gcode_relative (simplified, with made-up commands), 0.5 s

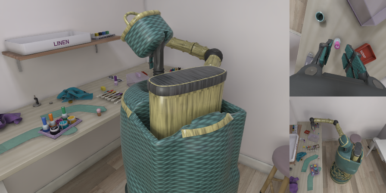R 813 -413 110, 0 0 -100, 85 53 0, 40. Base. Camera -613 392 597, 81 -40 -42, -46 -89 -4

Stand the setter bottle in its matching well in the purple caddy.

G91 G1 X-3.1 Y0.5 Z-37.2
